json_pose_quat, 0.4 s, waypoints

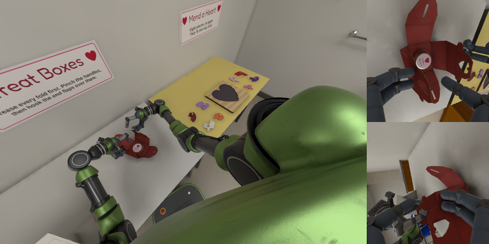R 607 48 918, -17 88 -44, 8 -43 -90, 46, tips 0 -32 130, 12 30 130, -12 31 131. L 512 99 903, 20 -42 -88, 38 -80 47, 46, tips 0 32 130, 12 -31 131, -12 -31 131. Base. Camera 96 -36 1570, 49 -29 -82, -51 -86 0
{"right": {"position": [0.607, 0.048, 0.918], "rotation": [0.529, -0.844, -0.079, 0.049], "gripper": 0.046, "thumb": [0.000, -0.032, 0.130], "index": [0.012, 0.030, 0.130], "middle": [-0.012, 0.031, 0.131]}, "left": {"position": [0.512, 0.099, 0.903], "rotation": [0.235, 0.947, 0.213, 0.051], "gripper": 0.046, "thumb": [0.000, 0.032, 0.130], "index": [0.012, -0.031, 0.131], "middle": [-0.012, -0.031, 0.131]}, "base": [0.000, 0.000, 0.000]}

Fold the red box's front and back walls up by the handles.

{"right": {"rotation": [0.534, -0.841, -0.078, 0.049], "thumb": [0.000, -0.032, 0.129]}, "left": {"position": [0.514, 0.097, 0.908], "rotation": [0.235, 0.946, 0.217, 0.053], "gripper": 0.048, "thumb": [0.000, 0.034, 0.132], "index": [0.012, -0.033, 0.133], "middle": [-0.012, -0.033, 0.133]}}
